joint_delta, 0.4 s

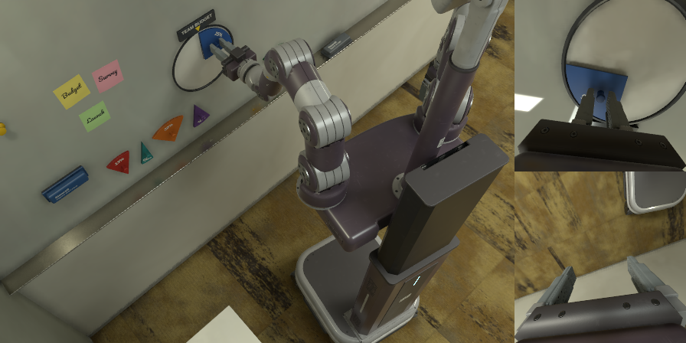R joints 49 41 39 88 0 12 -49, 296 -459 853, 0 0 -100, 0 100 0, 94. L joints -5 5 61 90 19 -67 -7, 594 206 1178, 98 21 0, -21 98 -1, 24. Torso joints 799. Base. Camera -430 583 2237, 47 -21 -86, -49 -87 -6

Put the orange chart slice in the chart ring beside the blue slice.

R499500500500499500502500 L481447526564515461506500 B500500500
